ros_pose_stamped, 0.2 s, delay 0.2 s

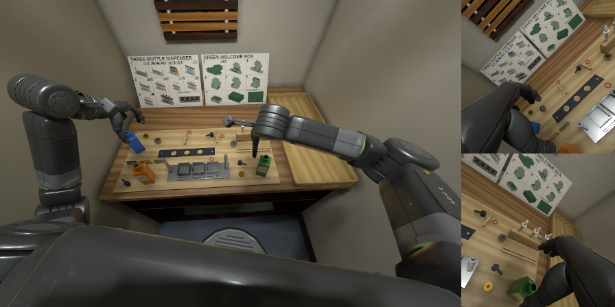R 436 -27 247, 0 0 -100, 100 0 0, 96, tips 15 -12 123, 21 106 124, 4 106 125, -13 107 122, -28 104 102. L 373 387 314, 0 0 -100, -100 -1 0, 78, tips 15 0 124, 24 -91 126, 6 -95 125, -10 -40 67, -21 -39 60. Base. Camera 64 12 691, 56 8 -82, 15 -99 0
right_pose: {position: {x: 0.4358, y: -0.0265, z: 0.2470}, orientation: {x: 0.707, y: 0.707, z: -0.002, w: 0.000}}
right_gripper: {position: 0.0960}
right_thumb: {thumb_x: 0.0150, thumb_y: -0.0120, thumb_z: 0.1231}
right_index: {index_x: 0.0211, index_y: 0.1056, index_z: 0.1242}
right_middle: {middle_x: 0.0040, middle_y: 0.1063, middle_z: 0.1253}
right_ring: {ring_x: -0.0125, ring_y: 0.1067, ring_z: 0.1216}
right_little: {little_x: -0.0281, little_y: 0.1044, little_z: 0.1022}
left_pose: {position: {x: 0.3726, y: 0.3866, z: 0.3137}, orientation: {x: 0.710, y: -0.704, z: 0.000, w: 0.002}}
left_gripper: {position: 0.0778}
left_thumb: {thumb_x: 0.0151, thumb_y: 0.0002, thumb_z: 0.1244}
left_index: {index_x: 0.0239, index_y: -0.0906, index_z: 0.1256}
left_middle: {middle_x: 0.0061, middle_y: -0.0947, middle_z: 0.1253}
left_ring: {ring_x: -0.0097, ring_y: -0.0402, ring_z: 0.0665}
left_little: {little_x: -0.0215, little_y: -0.0389, little_z: 0.0595}
base: {forward: 0.0000, left: 0.0000, turn_left: 0.000}

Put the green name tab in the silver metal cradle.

right_pose: {position: {x: 0.4353, y: -0.0263, z: 0.2470}, orientation: {x: 0.707, y: 0.707, z: -0.001, w: 0.000}}
right_thumb: {thumb_x: 0.0149, thumb_y: -0.0120, thumb_z: 0.1231}
left_pose: {position: {x: 0.3828, y: 0.3965, z: 0.2630}, orientation: {x: 0.725, y: -0.689, z: 0.002, w: 0.001}}
left_gripper: {position: 0.0406}
left_thumb: {thumb_x: 0.0152, thumb_y: -0.0206, thumb_z: 0.1243}
left_index: {index_x: 0.0237, index_y: -0.0729, index_z: 0.1256}
left_middle: {middle_x: 0.0060, middle_y: -0.0752, middle_z: 0.1253}
left_ring: {ring_x: -0.0098, ring_y: -0.0402, ring_z: 0.0663}
left_little: {little_x: -0.0214, little_y: -0.0386, little_z: 0.0592}
base: {forward: 0.0000, left: -0.0001, turn_left: 0.000}
